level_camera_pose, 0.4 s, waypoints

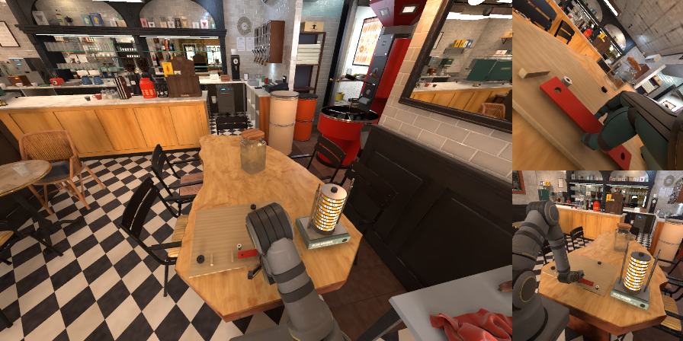R 16 760 460, -6 94 34, -18 -34 92, 17, tips 13 18 104, 13 60 105, 5 37 62. Base. Camera 788, 0 56 83, 100 0 0
R504690365494594534482466592017t500500500i500500500m500500500 B500500500

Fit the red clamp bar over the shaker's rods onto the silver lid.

R504690365494594534482466592000t501506499i501492499m500500499
